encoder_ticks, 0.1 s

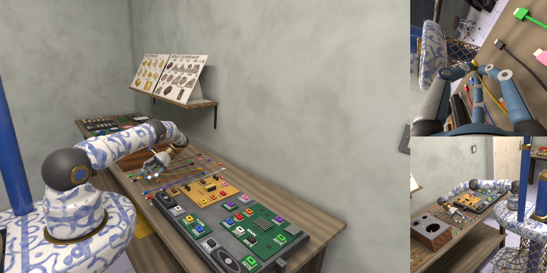R joints -23 83 24 42 5 109 36, 383 307 45, -86 -7 -51, 51 -1 -86, 7, tips 0 -19 149, 7 3 146, -7 3 146. Torso joints 564. Base. Camera 17 -637 588, 57 75 -33, 80 -60 2
1790,2990,2318,2530,2105,3288,2453,7,0,-19,149,7,3,146,-7,3,146,564,0,0,2048

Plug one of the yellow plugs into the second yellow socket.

1790,2990,2318,2530,2105,3288,2453,0,0,-8,146,5,3,145,-5,3,145,564,0,0,2048
